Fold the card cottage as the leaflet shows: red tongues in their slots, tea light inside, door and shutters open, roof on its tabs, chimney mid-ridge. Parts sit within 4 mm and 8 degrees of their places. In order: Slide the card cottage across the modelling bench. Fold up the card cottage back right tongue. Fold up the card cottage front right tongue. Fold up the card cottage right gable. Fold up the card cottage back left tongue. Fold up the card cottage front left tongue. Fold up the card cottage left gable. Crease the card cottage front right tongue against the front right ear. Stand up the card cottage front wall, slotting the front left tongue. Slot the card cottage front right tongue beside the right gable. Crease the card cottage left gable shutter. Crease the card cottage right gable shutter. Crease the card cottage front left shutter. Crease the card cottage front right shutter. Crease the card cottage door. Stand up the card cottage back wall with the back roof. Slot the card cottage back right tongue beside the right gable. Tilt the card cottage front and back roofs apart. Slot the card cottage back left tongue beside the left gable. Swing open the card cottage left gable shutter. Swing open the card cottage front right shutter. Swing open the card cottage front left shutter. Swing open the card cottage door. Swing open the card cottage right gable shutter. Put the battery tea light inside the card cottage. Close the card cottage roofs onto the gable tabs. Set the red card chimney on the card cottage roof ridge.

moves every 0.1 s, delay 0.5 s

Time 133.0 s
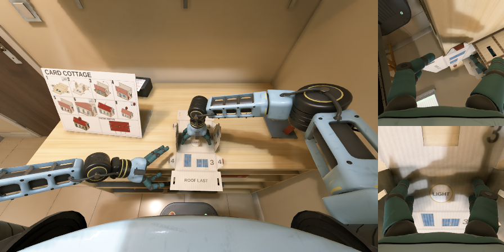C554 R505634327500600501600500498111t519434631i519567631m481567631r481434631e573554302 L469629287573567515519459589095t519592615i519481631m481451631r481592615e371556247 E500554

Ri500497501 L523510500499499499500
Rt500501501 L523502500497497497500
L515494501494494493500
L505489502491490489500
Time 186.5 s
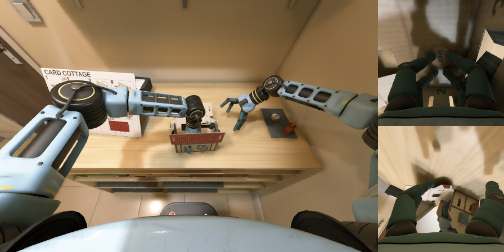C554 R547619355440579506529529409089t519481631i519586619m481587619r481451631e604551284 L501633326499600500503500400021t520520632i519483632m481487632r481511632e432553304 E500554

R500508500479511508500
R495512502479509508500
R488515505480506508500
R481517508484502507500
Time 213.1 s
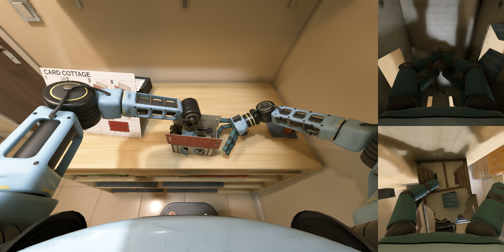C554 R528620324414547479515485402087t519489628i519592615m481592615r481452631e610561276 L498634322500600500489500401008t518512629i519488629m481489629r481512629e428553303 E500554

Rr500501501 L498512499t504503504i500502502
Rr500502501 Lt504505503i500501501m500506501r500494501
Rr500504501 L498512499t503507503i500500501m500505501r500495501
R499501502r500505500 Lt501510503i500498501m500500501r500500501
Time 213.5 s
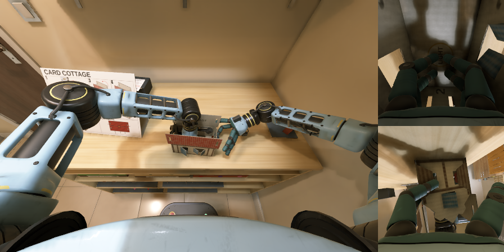C554 R528620324414547479515485402087t519489628i519592615m481592615r481450631e610561276 L498633323501600500489500401007t517511630i519488630m481485630r481515630e428553303 E500554

Rr500506500 L498511499
Rr500506499
hold
Rr500503499
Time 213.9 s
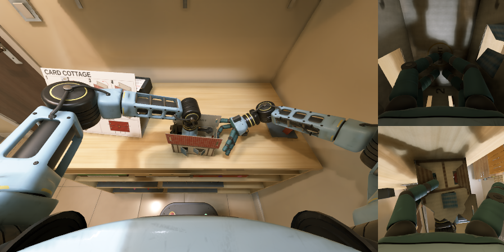C554 R528620324414547479515485402087t519489628i519592615m481592615r481450631e610561277 L498633323501600500488500401004t521510631i519489631m481492631r481509631e428553303 E500554

Rr500502500
Rr500500501
R503500502501500500500r500499501
R508500505502499500500
R516498507504498500500r500499500
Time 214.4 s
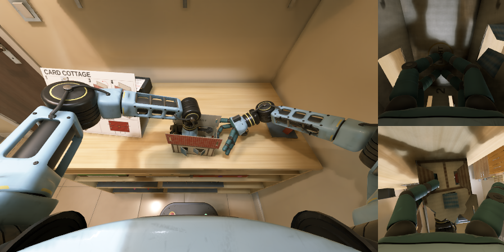C554 R528620324414547479515485402086t519490627i519592615m481592615r481453630e610561277 L498633323501600500489500401005t521511631i519490631m481493631r481508631e428553303 E500554

R523494506505498498500e505493495
R524493504506499497500e508491491
Re506491494
R507498500
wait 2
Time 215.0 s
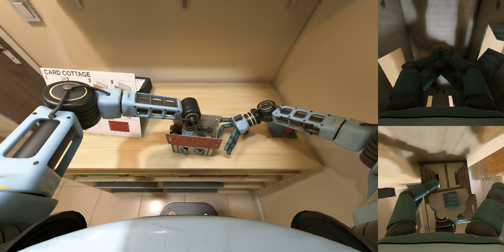C554 R530620326415548479516487402087t519489628i519592615m481592615r481452631e610561276 L498633323501600500489500401005t521511631i519490631m481493631r481508631e428553303 E500554

hold
R504498499501500499500
R508496499502500499500
R512494499502500499500
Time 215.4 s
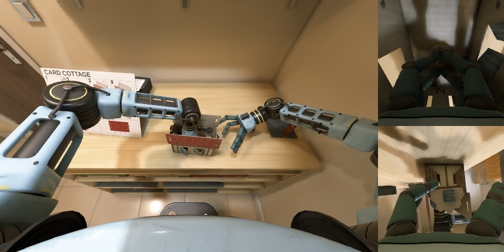C554 R536618327416551481517491402087t519489628i519592615m481592615r481451631e612558274 L498633323501600500489500401005t521511631i519490631m481492631r481508631e428553303 E500554

R512494498502500499500
R509496499 Lt497503500i500497500m500493500r500506500
R504498499501500499500 Lt495504500i500495500m500492500r500508500
R501499500 Lt493506500i500493500
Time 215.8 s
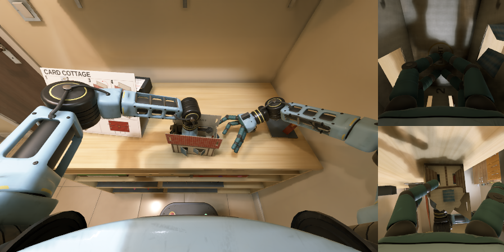C554 R537618326416551482517492402087t519489628i519592615m481592615r481451631e612558274 L498633323501600500489500401005t521511631i519490631m481493631r481508631e428553303 E500554

Lt494507501i500491501m500490501r500510501
L497511499t496508503i500490503m500489503r500511503
Lt500508504i500492503
R498496499500501497500t499468502i500462516m500462516r500505499
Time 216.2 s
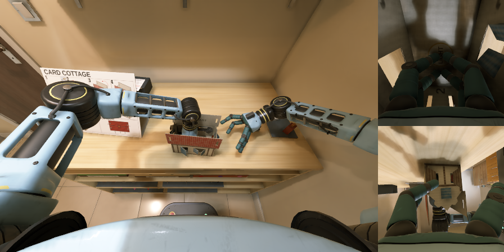C554 R541616326417553483516494402087t519489628i519592615m481592615r481451631e614556271 L498633323501600500489500401005t519511630i519490630m481491630r481509630e428553303 E500554

R497488497501504493500
R496479494502506488500r500505499 Lt507500501i500504501m500505501r500496501
R494472490502508484500i500481503m500480503 Lt507499502i500506501m500506501r500494501
R493467489502510481500i500486501m500485501 Lt508499502
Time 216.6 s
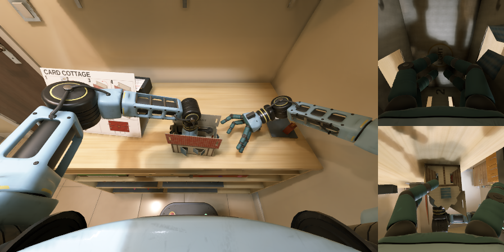C554 R541616326417553483516494402087t519489628i519592615m481592615r481451631e614556271 L498633323501600500489500401011t514513630i519486630m481486630r481514630e428553303 E500554

R493465488503511480500i500487499m500488499 Lt507498501i500507501m500506501r500494501
R492465489503511479500t500506500i500491502m500491502r500510500 L498512499t504500501i500508500r500493501
R491467489503511479500t500499500i500497500m500496499r500499500 Lt499502501i500509499m500499500r500492500
R488476491503510481500t500499500i500498499r500499500 Lt492503499i500502498m500497499r500497498
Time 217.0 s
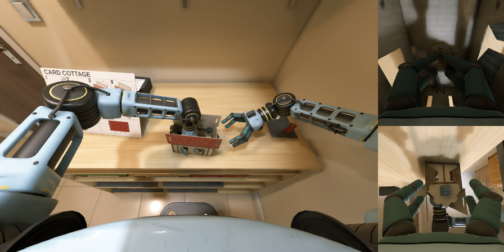C554 R540611324423562488510494401082t518458630i519556631m481556631r481456630e617552267 L498633323500600500488500401011t519513631i519486631m481486631r481516631e428553303 E500554

R483491494502508485500 L498512499t493504497i500499498r500496497
R480508497501506490500 Lt494506496i500494499
R479520500e490493519 Lt495505496i500495499m500497500r500495497
R480525501r500499500e490498519 L498510500t499500500i500494500m500496501r500493498
